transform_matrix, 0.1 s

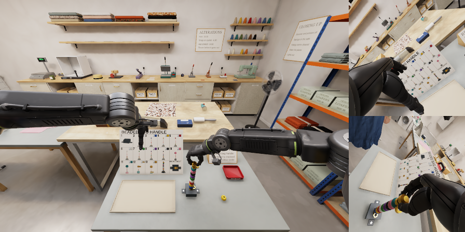R 509 -107 254, 0 -2 -100, 43 90 -2, 18, tips 13 24 105, 20 55 105, 6 55 105, -8 35 48, -18 34 43. L 502 113 424, 0 0 -100, -100 0 0, 81, tips 13 10 103, 18 -89 104, 3 -90 105, -11 -90 102, -24 -88 86. Base. Camera 145 -2 735, 86 -2 -51, -2 -100 0
right matrix: -0.904 0.429 -0.001 0.509 0.428 0.903 -0.024 -0.107 -0.010 -0.022 -1.000 0.254; gripper: 0.018; thumb: 0.013 0.024 0.105; index: 0.020 0.055 0.105; middle: 0.006 0.055 0.105; ring: -0.008 0.035 0.048; little: -0.018 0.034 0.043
left matrix: 0.001 -1.000 -0.002 0.502 -1.000 -0.001 0.000 0.113 0.000 0.002 -1.000 0.424; gripper: 0.081; thumb: 0.013 0.010 0.103; index: 0.018 -0.089 0.104; middle: 0.003 -0.090 0.105; ring: -0.011 -0.090 0.102; little: -0.024 -0.088 0.086
base: 0.000 0.000 0.000

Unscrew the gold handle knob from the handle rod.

right matrix: -0.991 -0.133 -0.002 0.508 -0.133 0.991 -0.006 -0.107 0.002 -0.005 -1.000 0.256; gripper: 0.003; thumb: 0.012 0.039 0.100; index: 0.019 0.047 0.103; middle: 0.005 0.048 0.103; ring: -0.009 0.036 0.047; little: -0.018 0.035 0.043
left matrix: 0.002 -1.000 -0.002 0.502 -1.000 -0.002 0.000 0.112 0.000 0.002 -1.000 0.424
